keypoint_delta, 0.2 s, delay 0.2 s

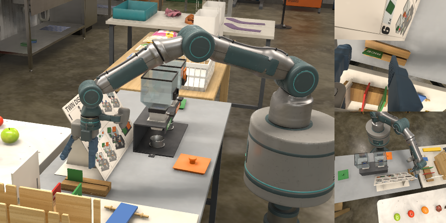R -226 792 1431, -2 100 -5, 98 0 -22, 84. Base. Camera 888, 2 38 92, 100 -4 0

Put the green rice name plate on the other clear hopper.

R502521502503501502503499502 B500500500
